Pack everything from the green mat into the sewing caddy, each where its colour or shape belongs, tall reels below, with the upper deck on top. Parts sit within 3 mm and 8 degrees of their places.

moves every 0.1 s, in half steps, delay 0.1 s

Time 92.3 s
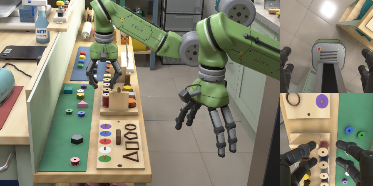C524 R478626559499600506400500493036t518474647i518526647m482526647r482473647e550590553 L547616459500600500442500581126t518574647i518426647m482426647r482574647e620573469

R525510386494500500500
R528514388494500500500
R530518390494500500500
R532522392
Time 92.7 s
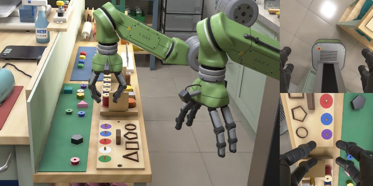C524 R483628536499600504400500493036t518474647i518526647m482526647r482473647e554592548 L547616458500600500442500581126t518574647i518426647m482426647r482574647e620573469

R536532398496502500500
R537540412496502500500
R537544440494500500500
R530542464
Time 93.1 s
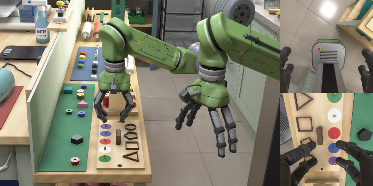C524 R490635516499600502400499494036t518474647i518526647m482526647r482473647e557596544 L547616458500600500442500581126t518574647i518426647m482426647r482574647e620573469

R519526487
hold
hold
hold
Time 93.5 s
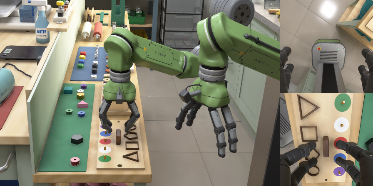C524 R493640513499600500400499494036t518474647i518526647m482526647r482473647e561598545 L547616458500600500442500581126t518574647i518426647m482426647r482574647e621573469

hold
hold
R500500500
hold
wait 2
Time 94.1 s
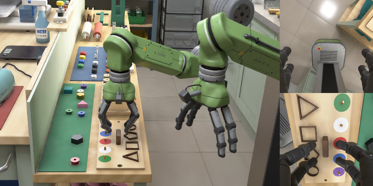C524 R492640513499600500400499494036t518474647i518526647m482526647r482473647e560598544 L547616458500600500442500581126t518574647i518426647m482426647r482574647e620573469

R504510502t500502500i500496499m500497499r500504499
R504522502t500509498i500486496m500487496r500514496
R504530502t500502499i500496499m500496499r500504499
R502528502t500509497i500488496m500487496r500513496
R502522502t500497501i500506502m500505502r500494502
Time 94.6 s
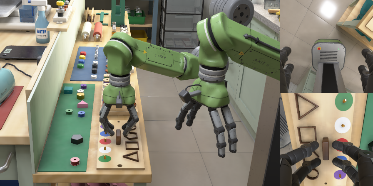C524 R493644513499600500400499494022t518480645i518517645m482518645r482482645e561599545 L547616458500600500442500581126t518574647i518426647m482426647r482574647e620573469

R502512500m500506502r500494502
R502504500r500491503
Rr500496501
Rr500499500
